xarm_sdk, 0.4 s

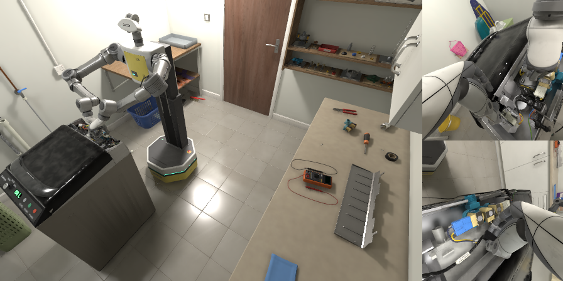R 632 -25 952, 58 -12 -80, -31 88 -36, 16, tips 17 37 133, 24 69 134, 8 69 135, -11 43 68. L 637 130 1035, 0 -1 -100, -85 52 0, 16, tips 16 -28 123, 18 -73 124, 7 -47 80, -11 -43 71. Base. Camera 1074 1279 1928, -59 -41 -70, -54 84 -3
right.set_servo_cartesian([631.9, -25.0, 952.1, -156.1, 28.6, -148.9])
right.set_gripper_position(129)
right.move_thumb(16.5, 37.3, 132.7)
right.move_index(24.0, 69.5, 134.5)
right.move_middle(7.7, 69.0, 134.8)
right.move_ring(-10.8, 43.2, 67.9)
left.set_servo_cartesian([637.3, 130.4, 1034.7, -179.9, -0.3, -121.5])
left.set_gripper_position(131)
left.move_thumb(15.9, -27.9, 122.6)
left.move_index(17.5, -73.2, 124.0)
left.move_middle(6.8, -46.9, 79.8)
left.move_ring(-10.9, -43.3, 71.1)
base.move(0.0, 0.0, 0.0)

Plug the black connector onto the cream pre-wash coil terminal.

right.set_servo_cartesian([630.0, -27.1, 949.2, -155.5, 28.5, -148.3])
right.set_gripper_position(8)
right.move_thumb(19.4, 71.3, 116.0)
right.move_index(23.1, 52.2, 128.6)
right.move_middle(5.5, 47.8, 124.9)
right.move_ring(-10.7, 44.2, 62.9)
left.set_servo_cartesian([637.3, 129.8, 1034.9, -179.9, -0.3, -121.5])
left.move_thumb(15.9, -27.8, 122.6)
left.move_index(17.4, -73.0, 124.0)
left.move_middle(6.8, -46.9, 79.4)
left.move_ring(-10.9, -43.2, 70.6)
base.move(0.0, -0.1, 0.0)
